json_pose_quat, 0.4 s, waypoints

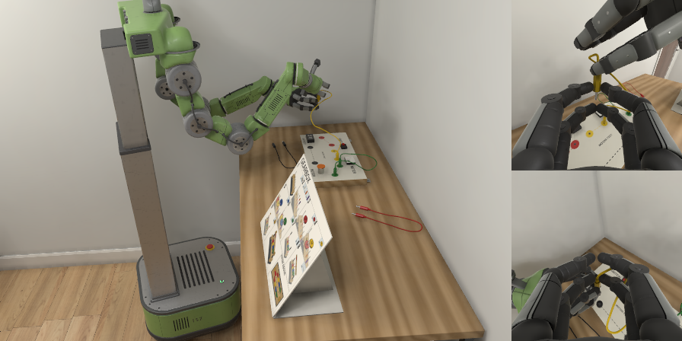R 633 -90 300, 66 54 -52, 55 -82 -15, 2, tips 18 -9 147, 18 9 147, -18 10 147, -18 -10 147. L 618 -78 237, 58 -81 -9, -81 -58 0, 9, tips 18 12 147, 18 -13 146, -18 -7 146, -18 7 146. Base. Camera -102 -1689 980, 23 83 -51, 95 -30 -5
{"right": {"position": [0.633, -0.090, 0.300], "rotation": [0.205, -0.844, -0.218, -0.445], "gripper": 0.002, "thumb": [0.018, -0.009, 0.147], "index": [0.018, 0.009, 0.147], "middle": [-0.018, 0.010, 0.147], "ring": [-0.018, -0.010, 0.147]}, "left": {"position": [0.618, -0.078, 0.237], "rotation": [0.309, 0.656, -0.337, 0.600], "gripper": 0.009, "thumb": [0.018, 0.012, 0.147], "index": [0.018, -0.013, 0.146], "middle": [-0.018, -0.007, 0.146], "ring": [-0.018, 0.007, 0.146]}, "base": [0.000, 0.000, 0.000]}

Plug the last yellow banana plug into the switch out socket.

{"right": {"middle": [-0.018, 0.008, 0.146], "ring": [-0.018, -0.008, 0.146]}, "left": {"gripper": 0.022, "thumb": [0.018, 0.021, 0.146], "index": [0.018, -0.021, 0.146], "middle": [-0.018, -0.018, 0.146], "ring": [-0.018, 0.018, 0.146]}}
